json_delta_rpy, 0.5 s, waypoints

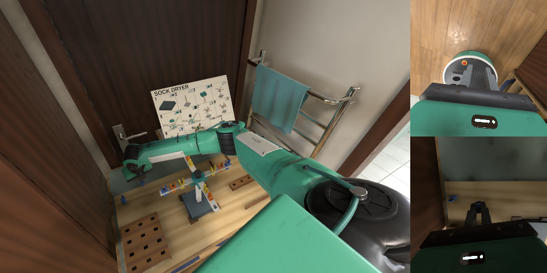R 690 -114 959, 26 1 -97, 0 -100 -1, 11. L 5 402 704, 0 0 -100, 100 3 0, 30. Base. Head -38 42. Camera 120 -51 1658, 59 -46 -66, -61 -79 0

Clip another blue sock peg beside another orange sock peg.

{"right": {"position": {"x": -49.8, "y": -105.9, "z": 72.6}, "rotation": {"roll": 0.2, "pitch": 0.7, "yaw": -5.6}, "grip": 0.07}, "left": {"position": {"x": -0.1, "y": 0.0, "z": 0.0}}, "base": {"forward": 0.1, "left": -0.1, "turn_left": 0.0}, "head": {"pan": 0.1, "tilt": 0.1}}
